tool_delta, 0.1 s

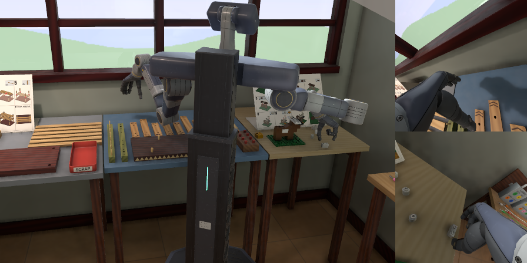R 657 754 1723, 0 100 0, 100 0 8, 34, tips 15 16 124, 15 86 125, 6 43 74, -10 40 66, -21 39 60. L -322 637 1974, 0 100 0, 68 0 -73, 96, tips 15 12 123, 21 -106 124, 4 -106 125, -13 -107 122, -28 -104 102. Base. Camera 804, 1 39 92, 100 -3 0

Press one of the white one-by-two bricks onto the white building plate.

R500500500500500500491t500508499i500493500m499500500r500500499l500500500 L500500500 B500500500
